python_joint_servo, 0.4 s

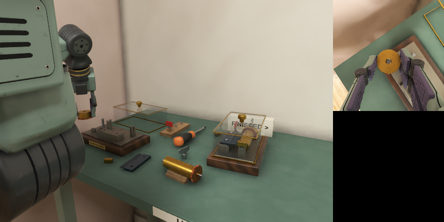R joints -95 91 69 117 105 98 -66, 628 337 929, 30 33 -89, 75 -67 0, 40. Torso joints 594. Base. Camera 80 -282 1143, 84 47 -28, 48 -88 -3
arm.servo_j([-1.656, 1.593, 1.210, 2.039, 1.828, 1.708, -1.157])
arm.gripper.move(0.040)
torso.move(0.594)
base.move(0.000, 0.000, 0.000)

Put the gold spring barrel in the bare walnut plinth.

arm.servo_j([-1.451, 1.683, 1.299, 1.857, 1.878, 1.739, -1.401])
arm.gripper.move(0.031)
